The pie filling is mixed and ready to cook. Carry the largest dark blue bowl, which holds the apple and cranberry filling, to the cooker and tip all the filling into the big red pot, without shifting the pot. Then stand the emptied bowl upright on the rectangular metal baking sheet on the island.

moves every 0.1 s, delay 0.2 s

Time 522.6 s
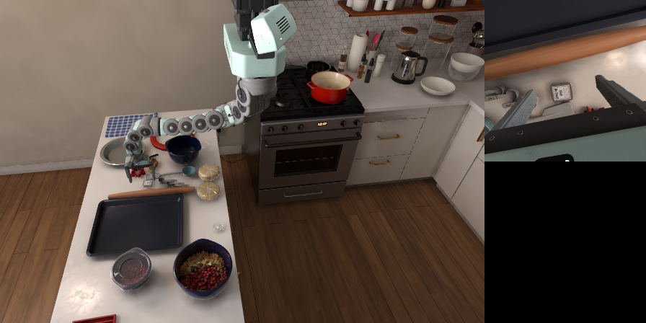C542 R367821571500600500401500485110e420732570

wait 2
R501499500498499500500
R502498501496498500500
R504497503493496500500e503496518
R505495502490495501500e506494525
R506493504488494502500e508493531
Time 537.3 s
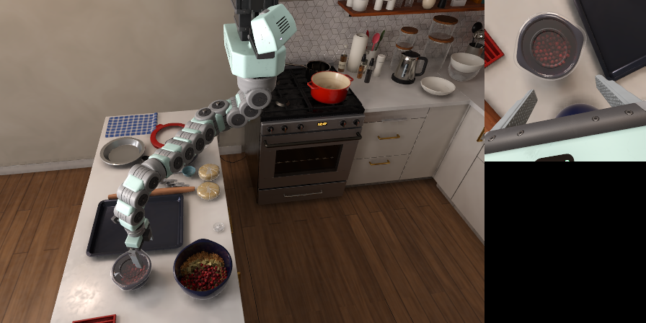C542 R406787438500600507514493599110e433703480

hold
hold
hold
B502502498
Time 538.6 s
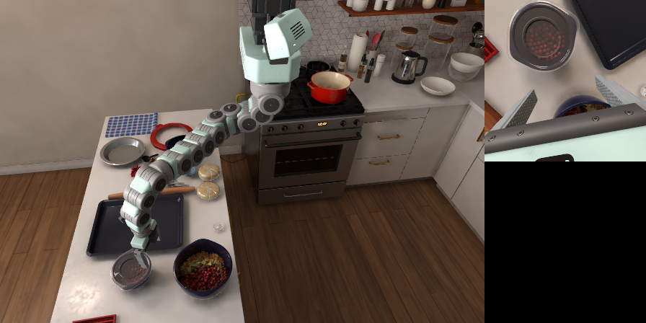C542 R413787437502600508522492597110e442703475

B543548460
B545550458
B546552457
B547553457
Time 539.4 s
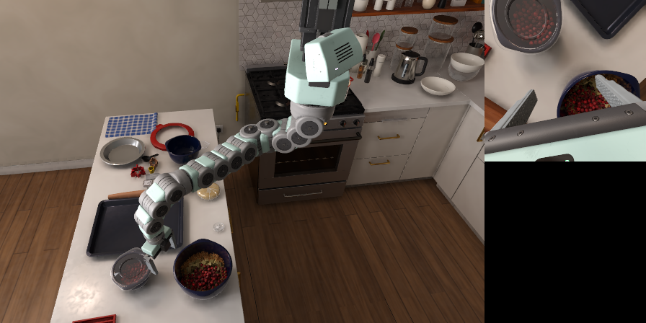C542 R428787428504600507547492588110e467703457

B543548460
B540545463
B537542466
B533538469
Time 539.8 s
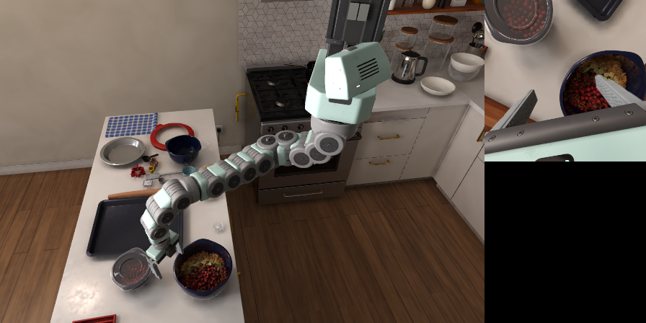C542 R434787423505600507557492582110e476703447

B530534472
B525529476
B521524481
B516519485
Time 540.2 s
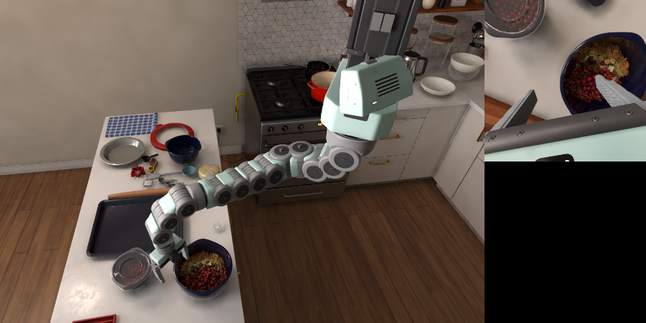C542 R437787419505600506564492577110e480703441

B511513489
B506507494
hold
hold
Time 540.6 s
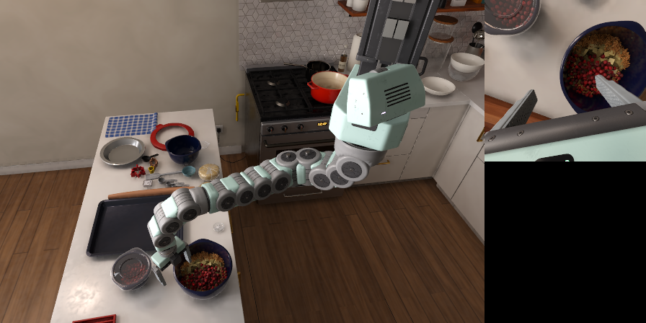C542 R439787417506600506567492573110e483703436

hold
hold
R502509497500500500460e497497500
R503520494500500500460e496497497
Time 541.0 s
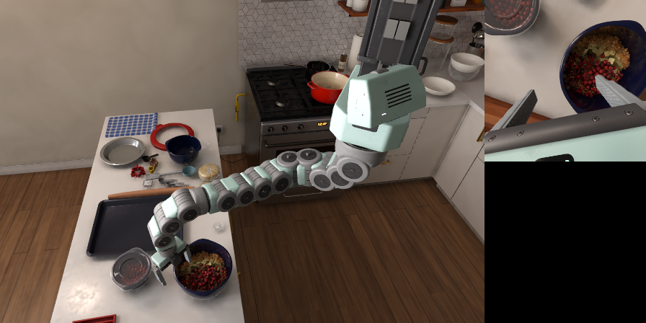C542 R439787417506600506568492573110e483703436

R504529491500500500460e497504492
R505534490e500514490
R503538494500500501460
R503538499500500501460
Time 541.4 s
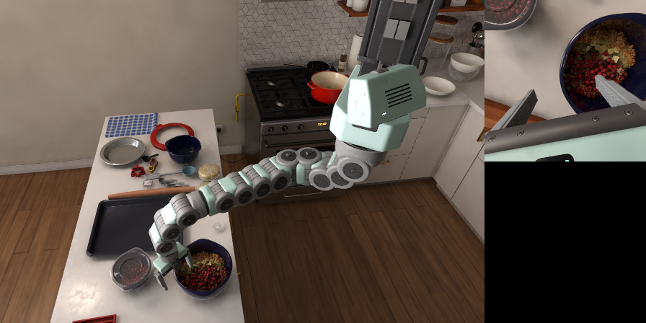C542 R441794415507600506568491573106e482704434

R501533501500500501460
R501527501500500501460
R500519501500500501466
R500512501
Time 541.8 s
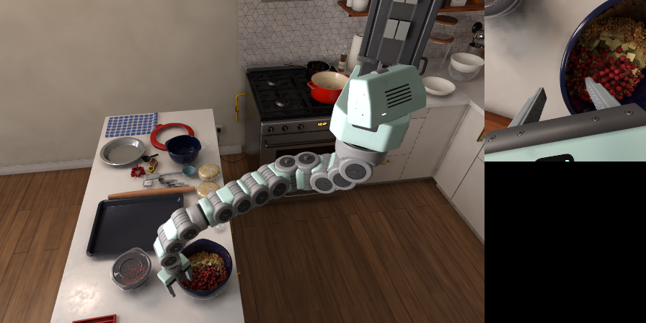C542 R442811414507600507568490573065e482715431

R499505501
hold
R498500500
R499500500500500501464
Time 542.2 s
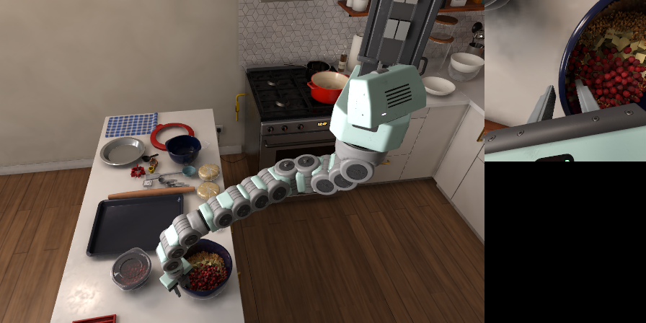C542 R443816414506600507568491573036e482717431

hold
hold
hold
hold
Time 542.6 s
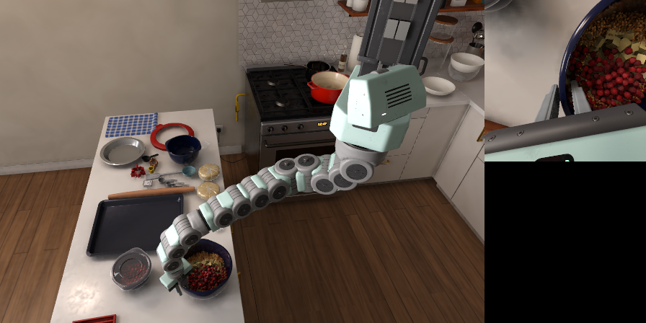C542 R442816414505600507568491573014e482716431

hold
hold
hold
hold
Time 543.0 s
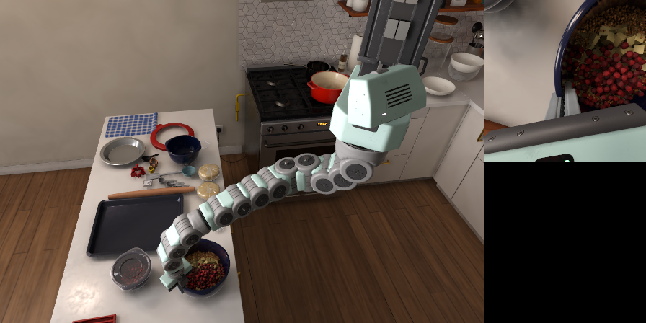C542 R442816414505600507568492573003e482716431

hold
hold
R500494500
R500487500
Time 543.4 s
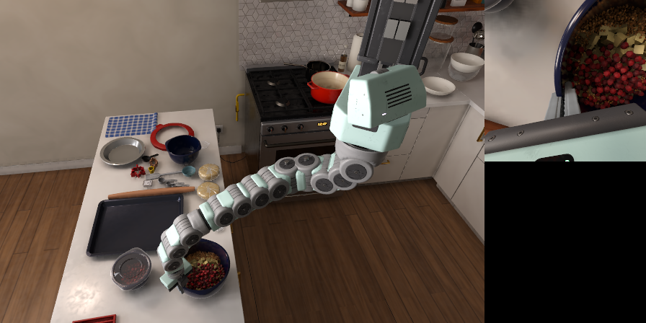C542 R442816414505600507568492573003e482716431

R499476500
R498467502
R494458499503499497500
R490454496502497498500e497479493
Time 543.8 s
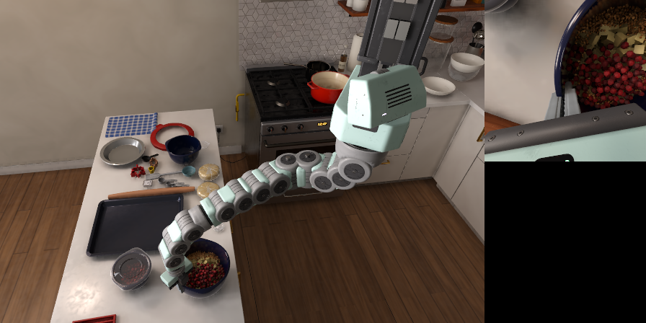C542 R442810414504600504568495573003e483710434

R486448498502496499500e495479494
R484448499503494499500e491477490
R485450499503493499500e490473489
R487453500503494499500
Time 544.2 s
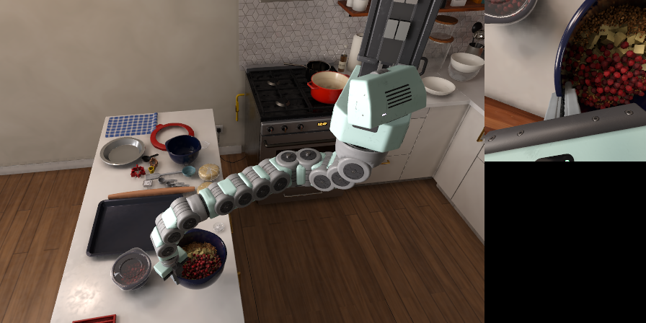C542 R439794413505600504566494575003e482704434

R492457501502496499500e492459493
R495463501502497499500
R499471503
R500480503
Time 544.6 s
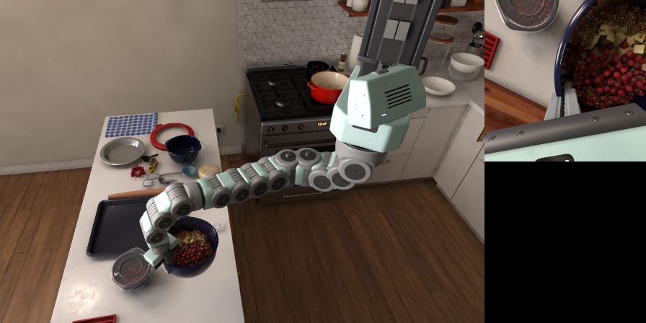C542 R434774412503600503559496581003e480689435

R501488499
hold
hold
R500496502505500498500
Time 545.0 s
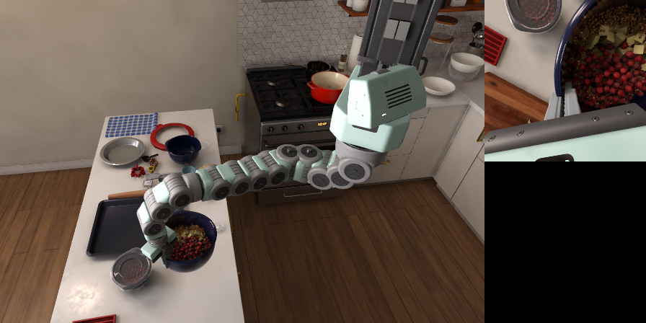C542 R434768413504600504559495581003e479687435

R500496502506500497500
R500496501506500497500e496488490
Re498490494
Re499491496
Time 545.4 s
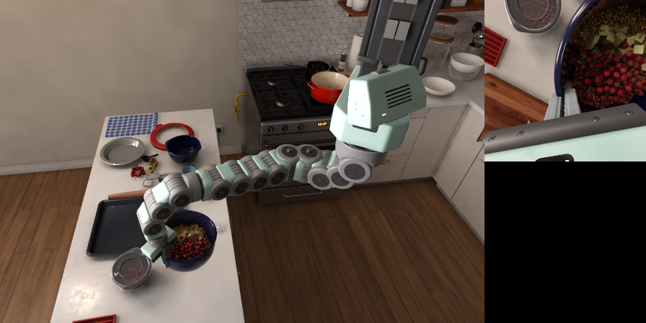C542 R434768413504600505559494581003e479687434

R501497501505500497500e498491496
Re498491495
Re498491495
Re498491495
R501497502506500497500 B499498497
Re498491496 B497495492
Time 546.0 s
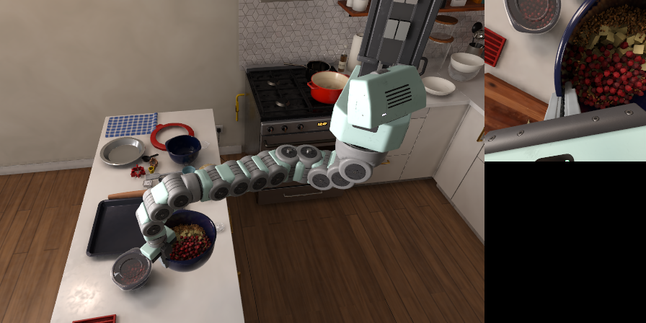C542 R434768413504600505559493581003e479686433

Re500492499 B494491486
R500496504e501493502 B492487480
Re501494502 B490484474
Re501494502 B487481469
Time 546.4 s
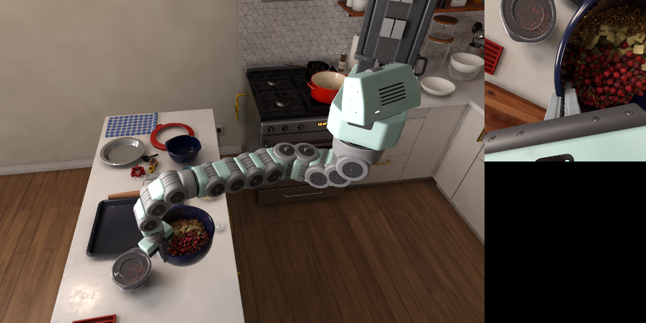C542 R430768421505600507561492579003e476685436

Re501493502 B485477464
Re501493502 B483474459
Re501493501 B481471453
Re501493501 B478468448
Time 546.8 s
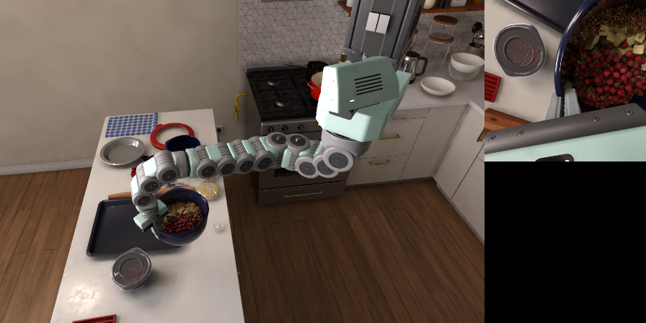C542 R419768452506600506570492571003e466686464

Re501493501 B476465444
Re501493501 B474463440
Re501493501 B473461436
Re501493501 B471459432
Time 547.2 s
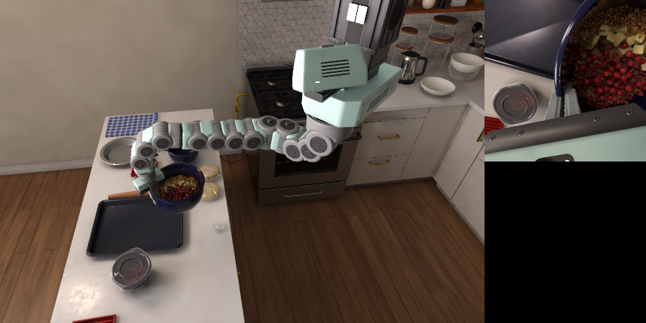C542 R410768492507600505579492560003e459686492

Re501493501 B470457429
Re501493501 B468455426
Re501493501 B467453423
Re501493501 B465452420
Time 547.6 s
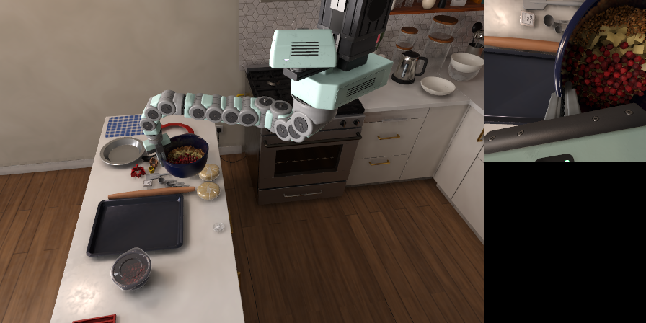C542 R409768560508600503591492540003e457686554

Re501493501 B464451418
R502496501503500496500e501493500 B464450417
Re501495500 B464449416
Re500495500 B463448415
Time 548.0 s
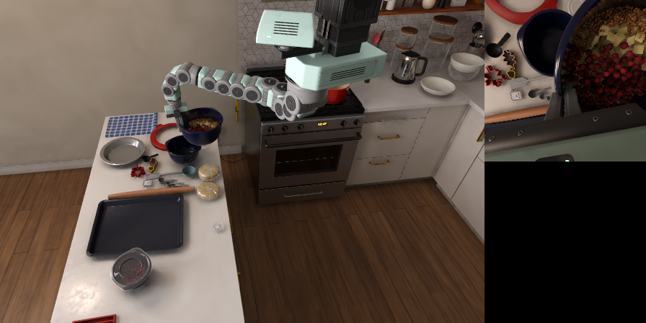C542 R421768620508600501598492519003e465686596

Re498496500 B462448415
Re499496500 B462449415
Re499496500 B463449415
R502497500501500495500e499496500 B464449416
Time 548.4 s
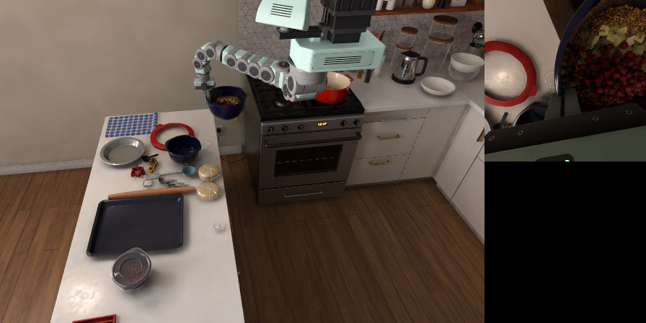C542 R458768694508600499599492491003e498686665

Re499495500 B464450417
Re499495500 B464451419
Re499496501 B465452421
Re499496501 B467453423
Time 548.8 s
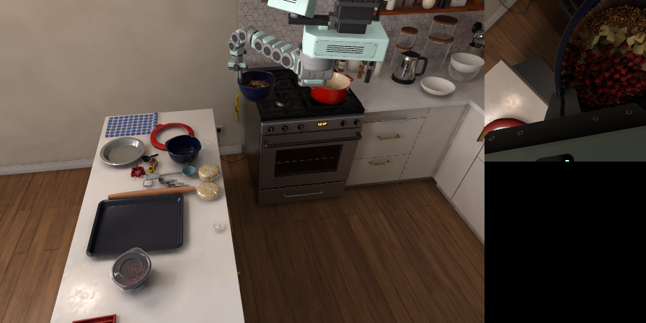C542 R500768742507600498595492469003e527686699

Re499495501 B468455425
Re499496501 B470457428
Re499496501 B471459432
Re499496501 B473461436
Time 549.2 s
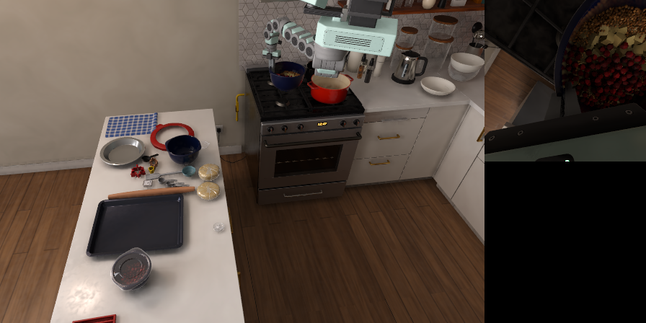C542 R561768784507600496583492445003e582686740

R501497499499500495500e499495501 B475463440
Re499494501 B477466444
Re498493504 B478468449
R501496500495500496500e498491506 B480471454
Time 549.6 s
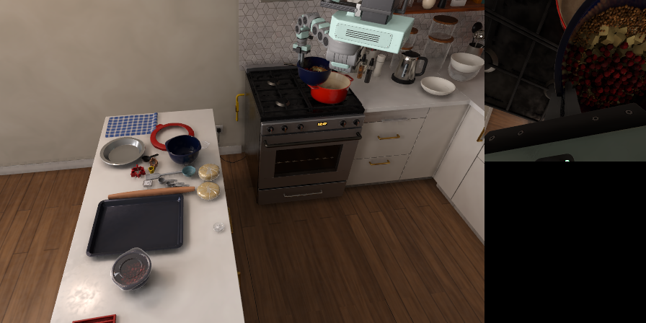C542 R604768802506600497573493433003e613686752

R501496500e497492506 B483474458
Re497493504 B486478463
B488481469
B490484475
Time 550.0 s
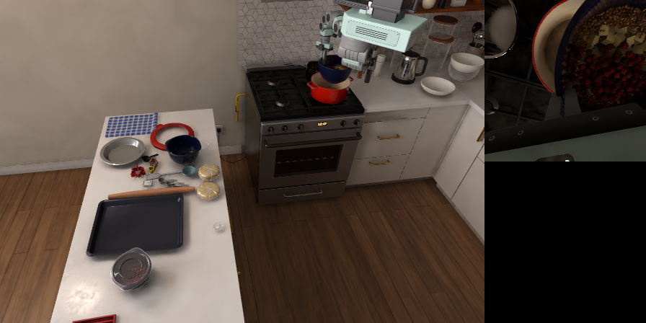C542 R642768811505600495564493423003e646685762

B492487480
B494491486
B496495492
hold
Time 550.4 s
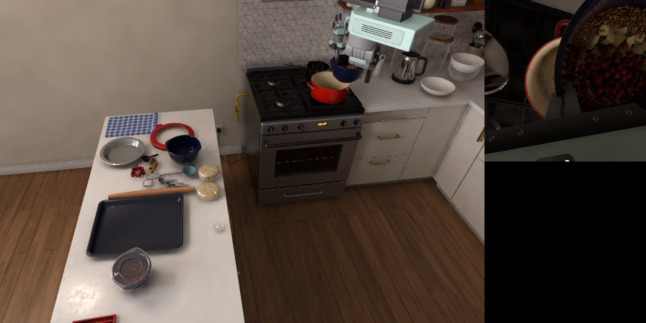C542 R662768814505600493558492419003e664685766

hold
R495495505500500499500
R490492509503500501500
R483486513505499503500
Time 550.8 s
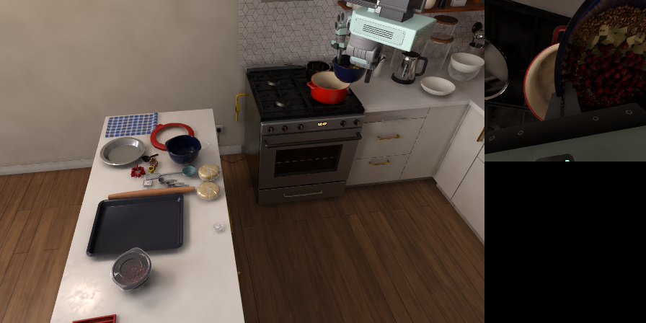C542 R663768815504600495557493418003e667685765

R479481515507499504500
R475478519510499506500
R473480518511499507500
R471480519511499508500e507503484
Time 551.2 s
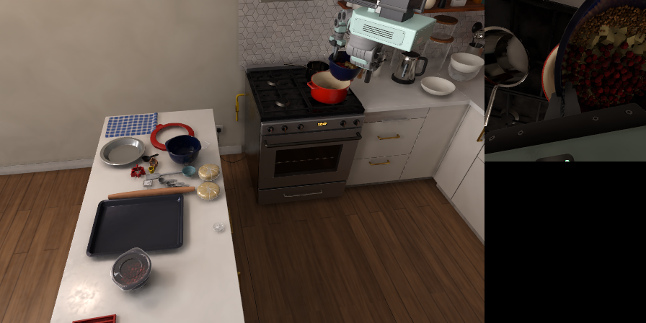C542 R654762822494599509557511419003e669688761

R471480519511499507500e506502485
R473481518510499507500e500510487
R472480518510498507500e490519489
R471479520512498508500e482526487
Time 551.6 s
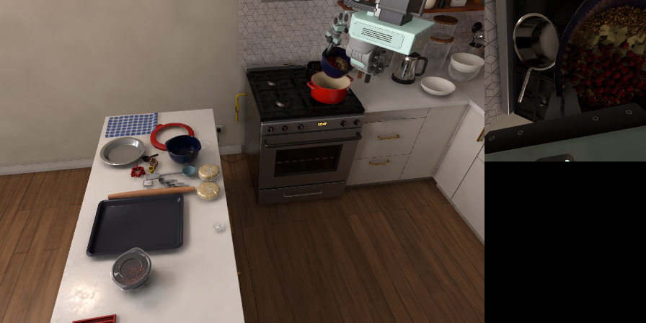C542 R643755829480594528555535424003e671693755

R473481517512499508500e474529484
R476484516512499508500e467528484
R477487514511499508500e465527486
R482488513511500507500e468524487
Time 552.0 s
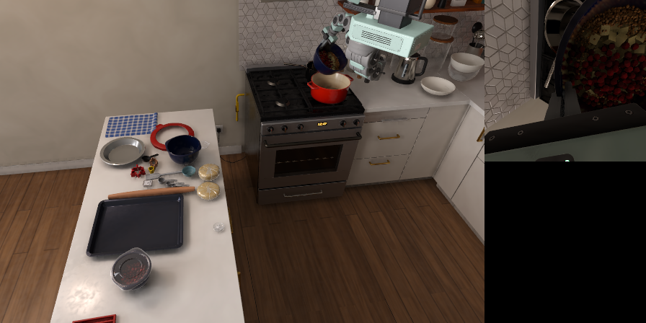C542 R632748836468583545550555433003e666703752

R484486510511499506500e471522487
R493485502511499507500e473524483
R503485495512500509500e477526479
R509488491513500508500e482529477
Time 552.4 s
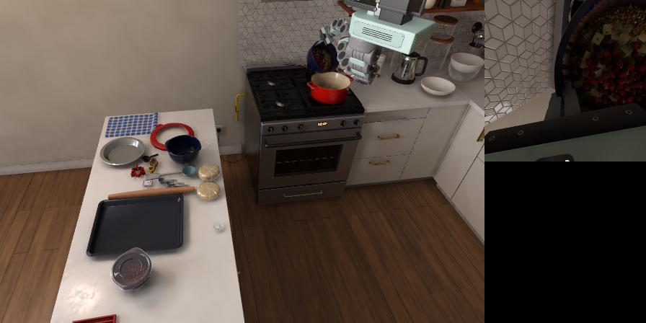C542 R624743839455567559540574447003e651718747

R509488490513500508500
R508487490513500508500
R509486490513500508500
R510490487511500507500
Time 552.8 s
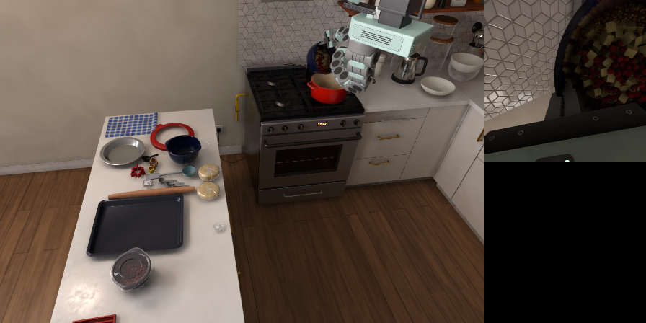C542 R629740835447548570529588461003e646729739

R511489487510500507500
R511487487510500506500
R510486487511499506500e517537481
R510486487510499506500e518536481
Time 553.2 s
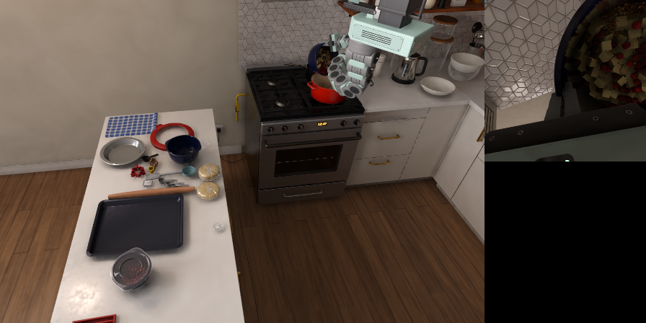C542 R633738829443532576519595474003e644735732

R509486487510500506500e512523478
R509484488511500507500e505512477
R509493486509499506500e507516477
R511494485508499506500e507517481
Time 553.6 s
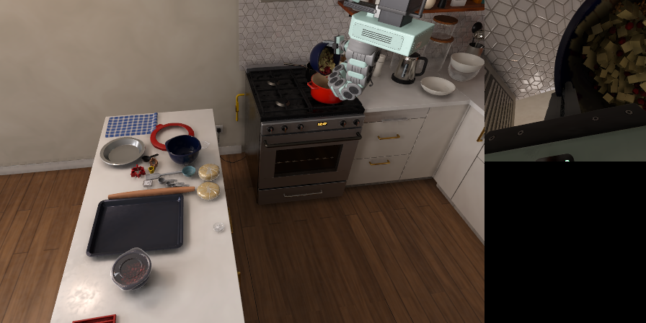C542 R637734824441518579511598486003e648744729

R512493486509500506500e504515485
R511493486510500507500e500514486
R511493486510500507500e500511488
R512494486510500506500e500511488
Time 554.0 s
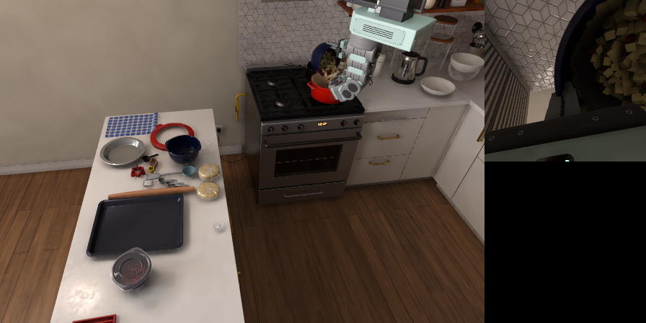C542 R642733816440502580501600499003e651752720

R512496485510500506500e500512488
R512497485509500506500e503515488
R512499485510499507500e505519487
R512501484510499507500e504519487
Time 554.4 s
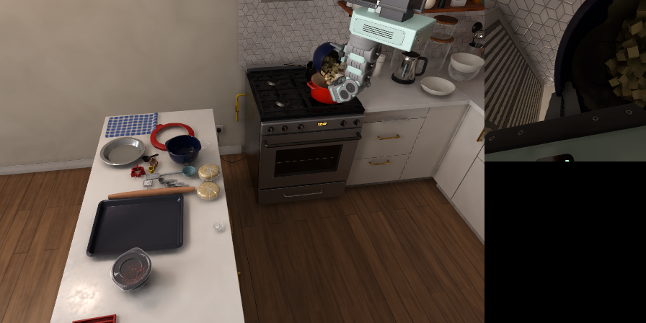C542 R647732811441488580493599510003e652756717

R513502482510500508500e501516488
R514501482511500507500e501514489
R513503482512500508500e505519489
R513506481511499508500e506522488
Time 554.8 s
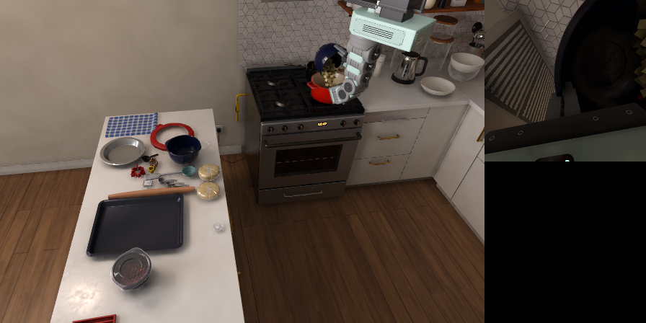C542 R652733803442472577483596523003e654763712

R513508481510500507500e507522487
R512507484509500506500e508520488
R510505488508500505500e507516489
R506503493e504510494
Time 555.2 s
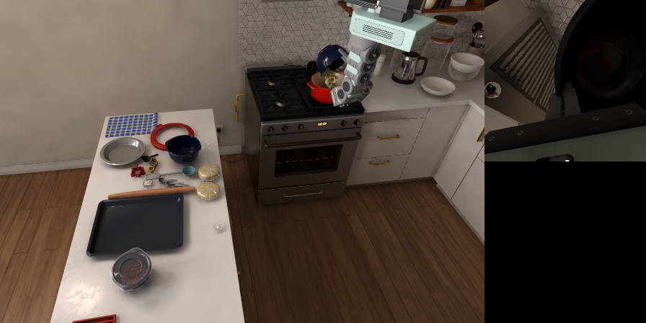C542 R658736796446454571473589537003e656772707

R502500498503500502500e500503497
Re499500500
hold
R500500500501500501500
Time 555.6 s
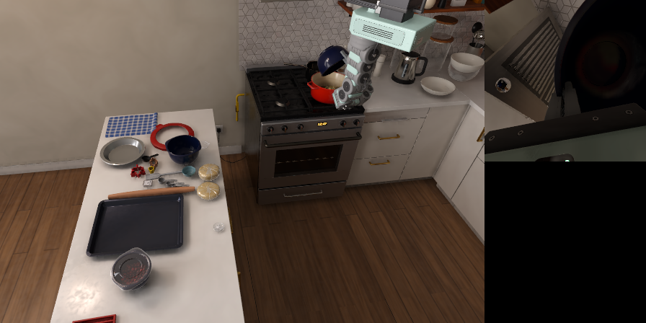C542 R660737793448448568469586542003e659776705

R500499500502500502500
hold
hold
R499499500502500501500
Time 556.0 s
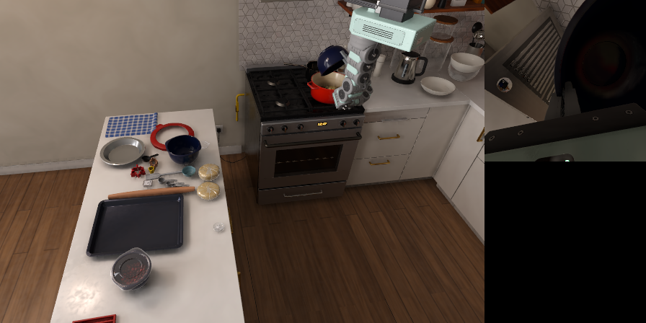C542 R660738793449447568468585543003e659777705

R497496506500500500500
R493491516495500497500
R487486528490499493500
R483483538486499489500
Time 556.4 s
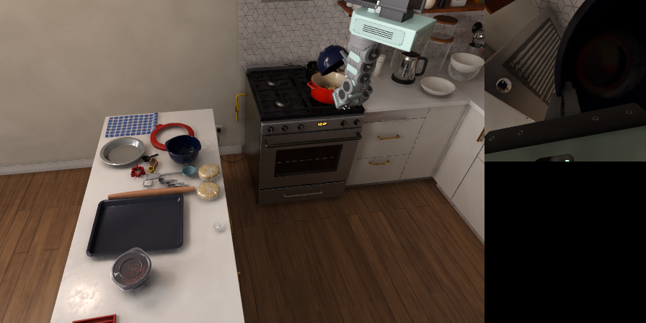C542 R659736796447451570471587539003e659775706

R481482544482499487500
R481484545480500485500
R483490542480500484500
R485497537479500484500
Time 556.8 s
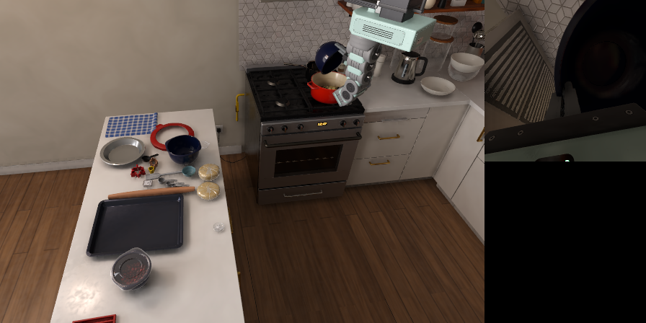C542 R652731810440478577487598517003e661767713

R490503531479501484500
R493508526479500484500
R496512520479500484500
R499512514479500483500
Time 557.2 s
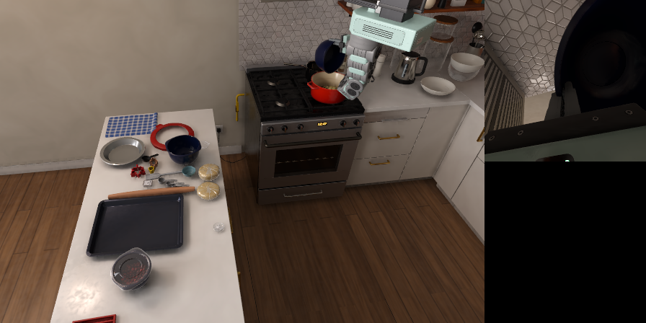C542 R646732826441525577515597481003e669747731

R501513509479500483500
R504514505478500483500
R505514500482500485500
R504510498488500490500e501478517
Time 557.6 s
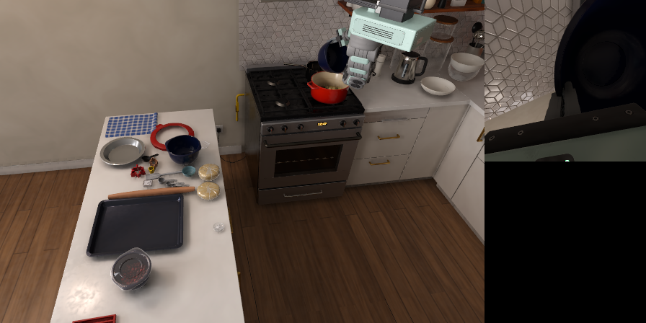C542 R646738830450558564536581454003e671733742

R502510497492500494500e509489511
R503506498493500495500e515489508
R503505497494500495500e513488508
R503505497493500494500e508486506
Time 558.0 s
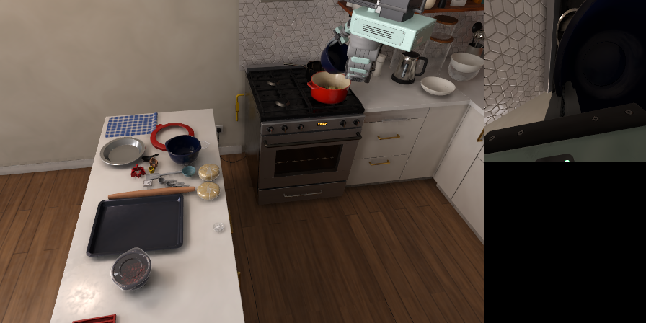C542 R647743829460575552546566441003e673723750

R502507497493500494500
R503507497492500494500
R504510494491500493500
R506511494490501491500e484472501
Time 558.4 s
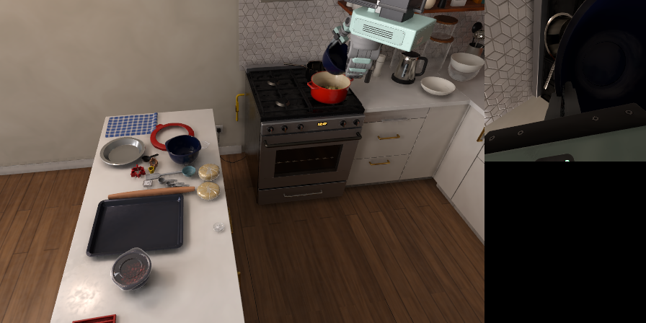C542 R648746828466583544551556435003e676718752

R506512493489500491500e472470503
R507512492489501490500e458468506
R507515488487501488500e447470510
R507522485485500486500e445476516
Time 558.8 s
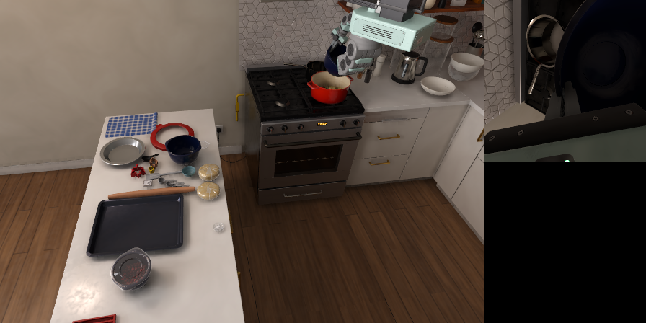C542 R651751826474591532556541428003e671709754

R507526483483499485500e452484521
R508529481482499485500e460491525
R508526483483500486500e466491524
R507520485486500488500e472489519
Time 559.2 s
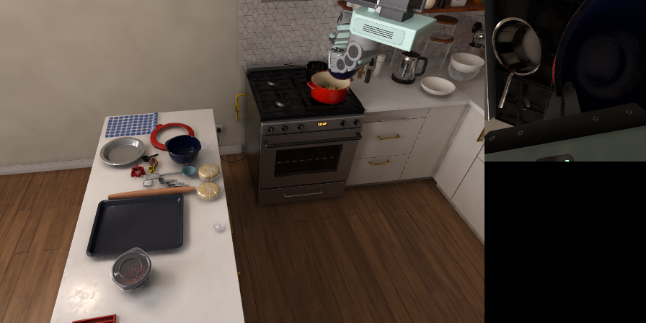C542 R654760820490599512561515422003e652699759

R505508491491499491500e479486514
R503503495495499494500
hold
hold
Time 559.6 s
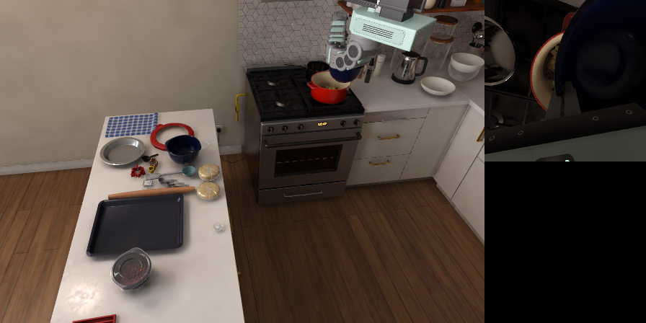C542 R656768815504600495562494422003e640695766

hold
R500498500498500499500
hold
R501498500
